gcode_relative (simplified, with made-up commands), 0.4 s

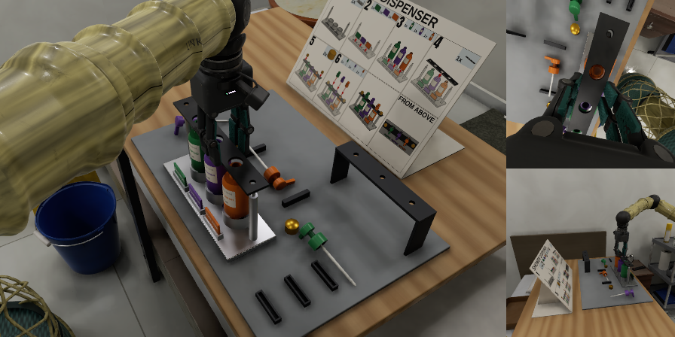R 719 -131 171, 0 0 -100, -97 -23 0, 40. Camera 592 -685 653, 22 69 -69, 95 -30 0

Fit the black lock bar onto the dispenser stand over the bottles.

G91 G1 X-0.8 Y-0.9 Z-4.7 A0.0 B0.0 C0.0 S29.7
